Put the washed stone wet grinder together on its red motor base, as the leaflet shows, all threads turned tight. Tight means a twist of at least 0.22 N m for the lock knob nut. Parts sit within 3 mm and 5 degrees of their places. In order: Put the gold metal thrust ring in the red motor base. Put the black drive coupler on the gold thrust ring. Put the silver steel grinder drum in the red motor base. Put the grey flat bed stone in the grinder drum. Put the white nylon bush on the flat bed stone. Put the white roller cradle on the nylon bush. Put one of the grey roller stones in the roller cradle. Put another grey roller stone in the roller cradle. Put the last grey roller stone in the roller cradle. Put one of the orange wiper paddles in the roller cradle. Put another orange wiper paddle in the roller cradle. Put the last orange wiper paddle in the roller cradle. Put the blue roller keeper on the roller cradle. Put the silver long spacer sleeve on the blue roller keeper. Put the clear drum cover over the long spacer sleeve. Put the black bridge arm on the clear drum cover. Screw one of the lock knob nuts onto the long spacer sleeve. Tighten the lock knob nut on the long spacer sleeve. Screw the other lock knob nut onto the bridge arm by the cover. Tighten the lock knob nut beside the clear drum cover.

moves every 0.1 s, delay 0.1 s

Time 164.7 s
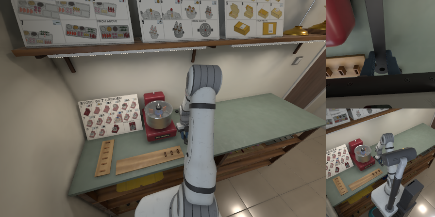C538 R537667375506598479597500525021e530535331

R500460500
R500458500
R500456501
R500453500
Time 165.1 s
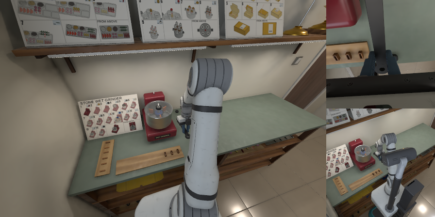C538 R537649375506598480597500525021e529528320

R500451500
R499449501
R495447504
R485449513
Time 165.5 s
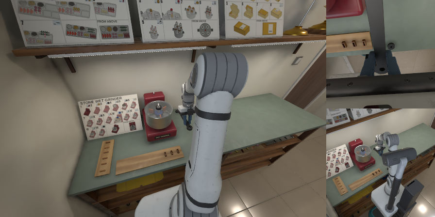C538 R537628375506598480597500525021e528522308

R473455522
R462468531
R455480536
R452491538
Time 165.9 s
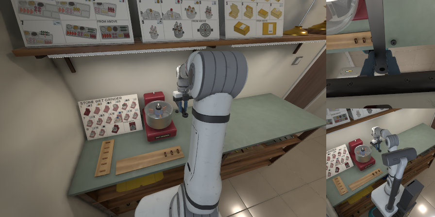C538 R526608384506598480597500525021e524522308

R451496538
R453499536501500501500
R457500534
R462501530
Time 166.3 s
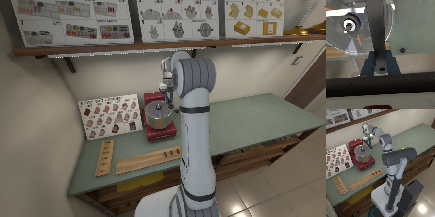C538 R506605400506598479597500526021e517529322

R466501527
R472501522
R480501516
R488503509
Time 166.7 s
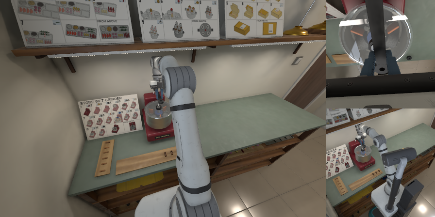C538 R491606411506598479597500525021e510539334

R494503505
R498502502
hold
hold
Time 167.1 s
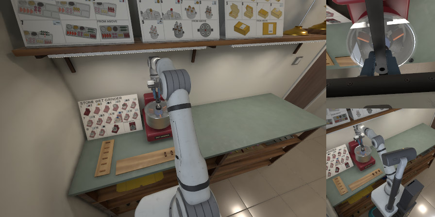C538 R487607414505598480597500525021e508542337

hold
R500501500
R500503500
R500504499
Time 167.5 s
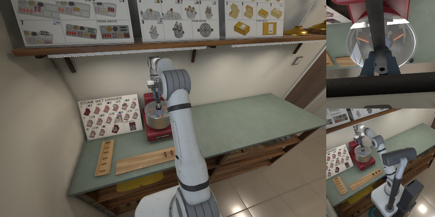C538 R487607414505598480597500525021e508542337

R500504499
R500504500
R500505500
R501505500
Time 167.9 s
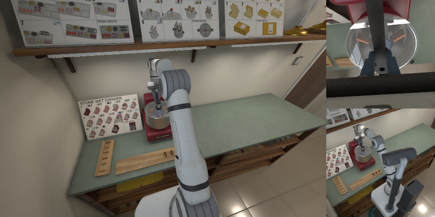C538 R487609414505598480597500525021e508542337

R501505499
R500505499
R500504500
R500504500
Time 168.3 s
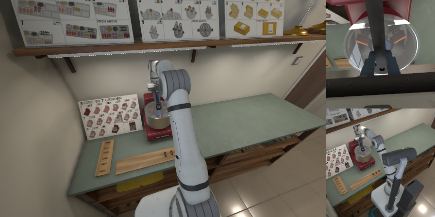C538 R487612414505598480597500525021e508542337

R500505500
R500505500
R500505500
R500505500
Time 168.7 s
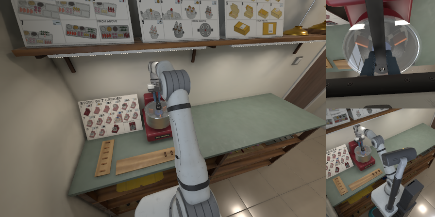C538 R487614414505598480597500525021e508542338

R500505500
R500504500
R500504500
R500504500500500500511
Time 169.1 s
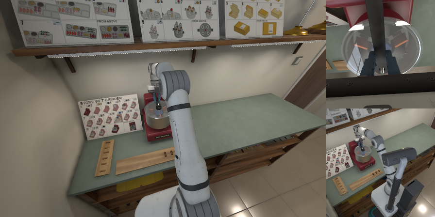C538 R487616414505598480597500525021e508543338

hold
hold
hold
hold
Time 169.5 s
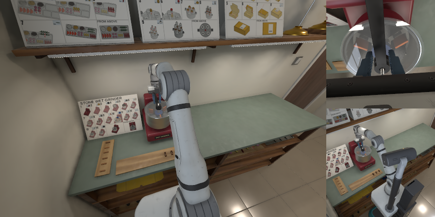C538 R487617414505598480597500525032e508543338

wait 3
R500492500
R501484500500499500512
R506475495501496500500
R513473487501492500500
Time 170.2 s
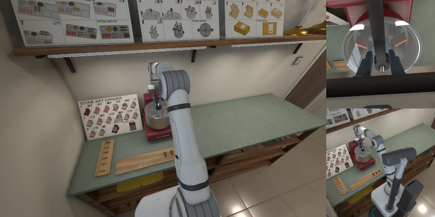C538 R488614414505598480597500526032e508542338

R527483474502487501500
R539499464502482501500
R544512459503479501500
R543519459503478502500
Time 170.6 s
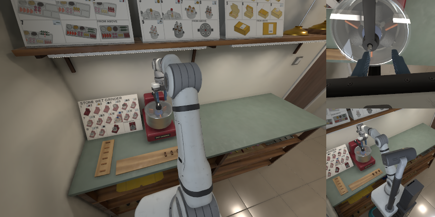C538 R498608404508598484590500544044e513532325

R542524459503476502500
R542527461503475502500
R541530462502474502500
R539533463502474502500
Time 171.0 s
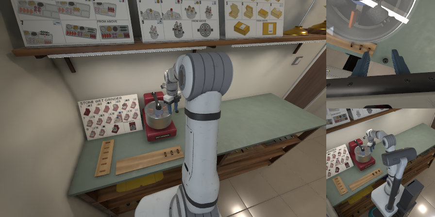C538 R517618387509599492569500572044e521522308

R537536464502474503500
R536538465501474503500
R535541467501475503500
R534542469501476503500
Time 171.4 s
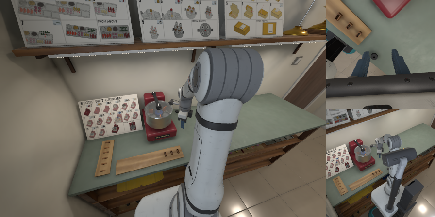C538 R533634371506600498536500593044e526519299

R532541470501479503500
R530539471500482502500
R527536475500485501500
R523532479500488501500
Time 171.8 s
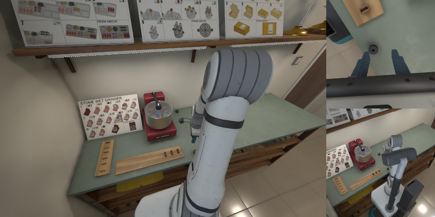C538 R547652358501600500505500600044e533520303

R514528486500493501500
R506525494500497500500
R502519499
R500513500
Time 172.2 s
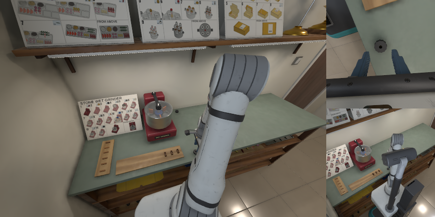C538 R554665352500600500493500600044e539524311

R500506499
hold
hold
R500505500
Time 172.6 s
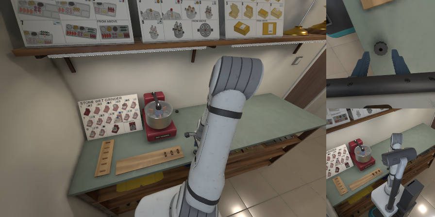C538 R554668352500600500493500600044e541526314

R500511500
R501516501
R501518500
R500516500
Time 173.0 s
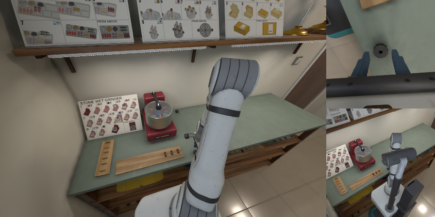C538 R554673352500600500493500600044e542528318

R500511500
R500506500
R500503500
R500501500
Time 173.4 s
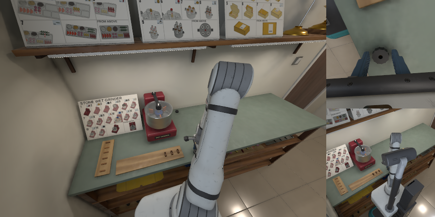C538 R555678352500600500493500600044e544532323

hold
R500500500500499500475
hold
hold
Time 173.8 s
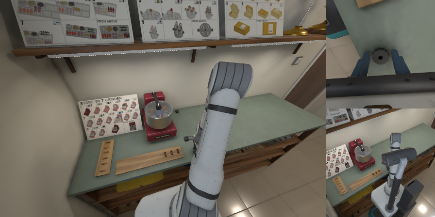C538 R555678352500600500492500600044e544532323

hold
hold
hold
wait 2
R500493500
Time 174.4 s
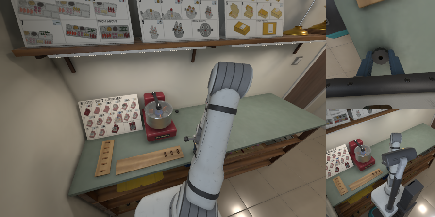C538 R554678352500600500492500600031e544532323

R499486501500498500500
R498477501500495500500
R496468503500492500500
R492459506500489500500
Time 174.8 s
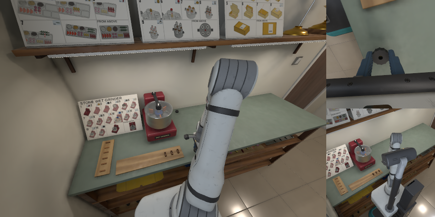C538 R554671352500600500487500599031e542528318

R487452511500485500500
R481448517500480500500
R475448521499477500500
R470450524499475501500
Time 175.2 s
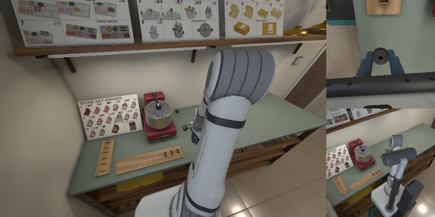C538 R547650358501600501462500593031e534520302

R467452527500474501500
R465455530500473501500
R463458531500472500500
R461461533500472500500
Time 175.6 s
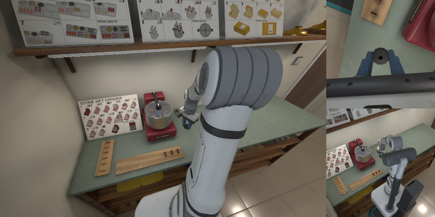C538 R533629370500600500429500571031e527517294

R459464534500473501500
R457468535499473501500
R456472537500474501500
R456478537500477501500
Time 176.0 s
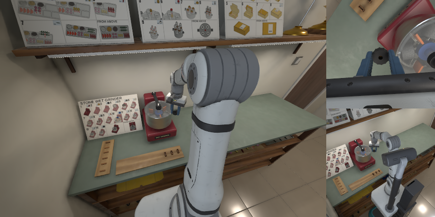C538 R515614385500600500407501536031e523519298

R458484535500480500500
R462489532500484500500
R466492528501487501500
R473496522501490501500
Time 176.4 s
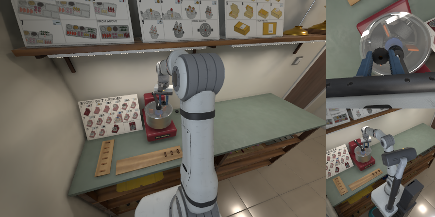C538 R497607399501600499400501509031e517523311

R480500516500493500500
R488504510500496500500
R495506504
R500504500500499501500
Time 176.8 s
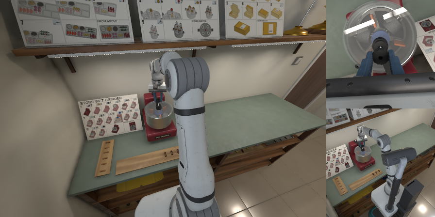C538 R490607405500600500400500499031e513527318

hold
hold
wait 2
R500501500
R500504500
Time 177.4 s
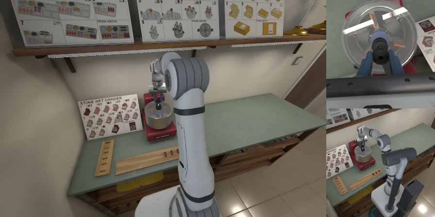C538 R490608405500600500400500499031e513528318

R500505500
R501505500
R501505499
R500506500
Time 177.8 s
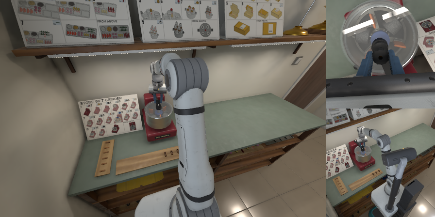C538 R490610405500600500400500499031e513528319

R499506500
R500505500
R500504500
R500504500
